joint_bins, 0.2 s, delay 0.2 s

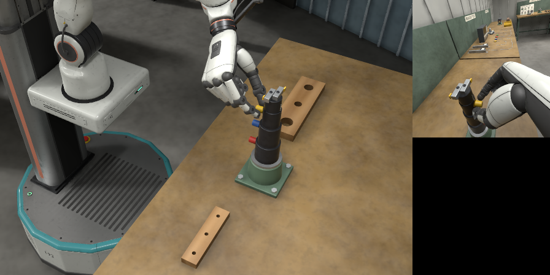R joints -5 3 106 -75 59 128, 705 -102 230, 70 -3 -72, -4 -100 0, 9, tips 20 46 176, 22 89 178, 9 63 90, -15 60 81, -31 59 73. Torso joints 376. Base. Camera 1048 -981 1043, -34 62 -70, 88 48 0

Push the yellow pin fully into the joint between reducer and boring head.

127 111 137 131 134 118 44 129 124 129 128 132 128 128 128 127 127 129 131 128 129 128 128 128 128 128
